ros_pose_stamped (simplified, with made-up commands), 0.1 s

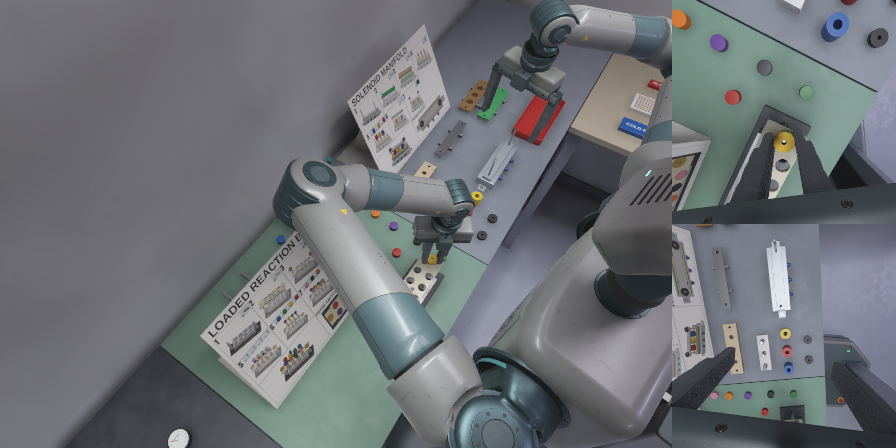R 405 -433 323, 0 0 -100, -100 8 0, 128. L 355 -132 91, 0 0 -100, -73 -69 0, 26. Base. Camera 153 405 1095, 38 -37 -85, -71 -70 -1
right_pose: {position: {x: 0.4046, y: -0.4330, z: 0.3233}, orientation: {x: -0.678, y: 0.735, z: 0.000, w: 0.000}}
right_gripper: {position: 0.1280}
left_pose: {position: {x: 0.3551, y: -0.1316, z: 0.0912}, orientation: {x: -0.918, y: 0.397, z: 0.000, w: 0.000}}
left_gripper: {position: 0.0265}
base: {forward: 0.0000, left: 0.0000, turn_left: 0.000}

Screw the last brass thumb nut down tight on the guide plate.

right_pose: {position: {x: 0.4045, y: -0.4329, z: 0.3231}, orientation: {x: -0.678, y: 0.735, z: 0.000, w: 0.000}}
left_pose: {position: {x: 0.3553, y: -0.1314, z: 0.0915}, orientation: {x: -0.733, y: 0.680, z: 0.000, w: 0.000}}
left_gripper: {position: 0.0005}
base: {forward: -0.0001, left: -0.0001, turn_left: 0.000}
